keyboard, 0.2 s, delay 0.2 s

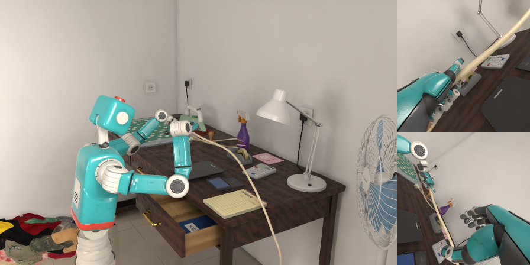R -29 424 1423, 19 79 58, 25 -61 75, 44, tips 10 4 82, 14 58 83, 3 58 83, -8 58 80, -18 59 72. L -50 520 1723, 40 90 -15, -89 34 -31, 0, tips 43 -63 52, 15 -30 38, 3 -29 34, -8 -28 31, -19 -25 32. Camera 832, 0 28 96, 100 0 0

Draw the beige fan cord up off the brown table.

L> a4 f8 s8 k5 e2 j7
